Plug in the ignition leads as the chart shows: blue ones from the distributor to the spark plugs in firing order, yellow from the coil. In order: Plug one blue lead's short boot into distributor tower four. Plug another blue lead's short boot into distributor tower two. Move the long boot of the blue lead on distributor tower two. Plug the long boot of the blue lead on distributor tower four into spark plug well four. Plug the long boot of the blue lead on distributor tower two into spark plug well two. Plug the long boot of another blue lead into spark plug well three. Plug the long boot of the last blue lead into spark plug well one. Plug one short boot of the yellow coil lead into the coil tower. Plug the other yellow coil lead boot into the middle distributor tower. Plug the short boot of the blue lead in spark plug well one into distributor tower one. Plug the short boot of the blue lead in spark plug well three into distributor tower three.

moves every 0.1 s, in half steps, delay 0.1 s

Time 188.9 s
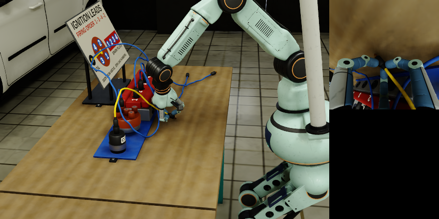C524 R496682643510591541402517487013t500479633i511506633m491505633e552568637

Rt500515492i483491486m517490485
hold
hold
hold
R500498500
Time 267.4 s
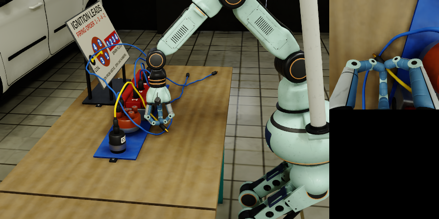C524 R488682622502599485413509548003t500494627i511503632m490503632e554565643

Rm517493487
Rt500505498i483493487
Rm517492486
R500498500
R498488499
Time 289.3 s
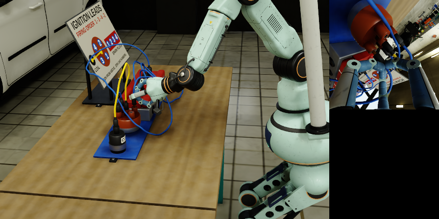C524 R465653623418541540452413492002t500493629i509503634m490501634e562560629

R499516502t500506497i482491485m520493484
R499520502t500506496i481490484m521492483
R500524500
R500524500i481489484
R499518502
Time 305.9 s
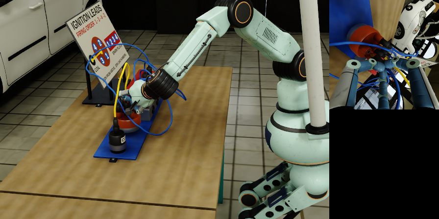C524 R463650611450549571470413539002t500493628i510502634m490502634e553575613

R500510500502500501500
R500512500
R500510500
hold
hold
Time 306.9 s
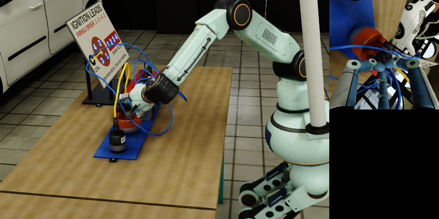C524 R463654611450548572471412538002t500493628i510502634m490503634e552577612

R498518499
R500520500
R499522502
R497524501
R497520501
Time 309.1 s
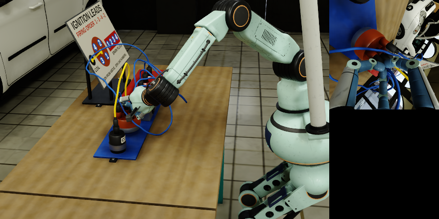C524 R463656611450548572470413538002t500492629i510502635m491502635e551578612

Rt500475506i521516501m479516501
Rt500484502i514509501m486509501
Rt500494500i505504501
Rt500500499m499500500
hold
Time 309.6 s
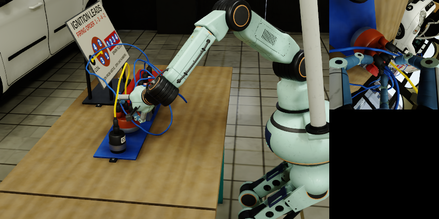C524 R463655611450549572470413538052t500465634i529517634m471517634e551578612

Rt500502500
R502496494
R510486485
R520476471
R532466459
R539456451
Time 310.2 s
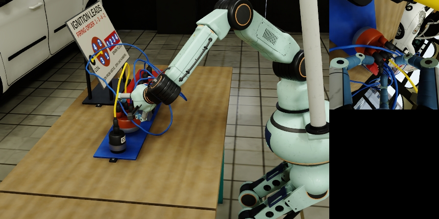C524 R465652607450549572470413538050t500467634i529517634m471516634e553576611

R542450448
R545452447
R547452448
R548452450
R550452451
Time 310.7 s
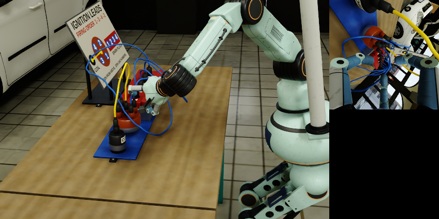C524 R477640593450549571470413539050t500467634i529517634m471516634e561571607

R549452453
R548452455
R547456458
R542462465
R532472474
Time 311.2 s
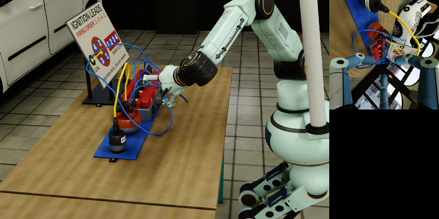C524 R490626581450549571470413539050t500467634i529517634m471516634e569567604

R514486486
hold
hold
hold
hold
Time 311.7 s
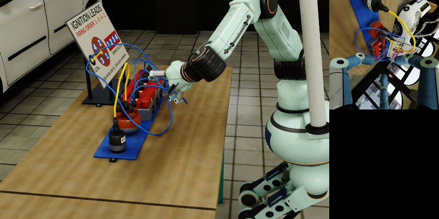C524 R494623577450548572471413539050t500467634i529517634m471516634e571567602

hold
hold
hold
hold
hold
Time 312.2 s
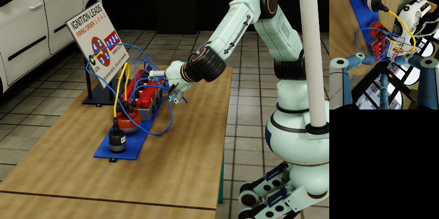C524 R494623577450548572471413539050t500467634i529517634m471516634e571567602

hold
hold
hold
hold
hold
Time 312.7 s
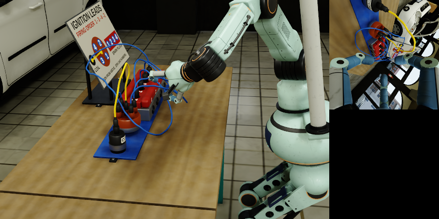C524 R494623577450548572471413539050t500467634i529517634m471516634e571567602

done
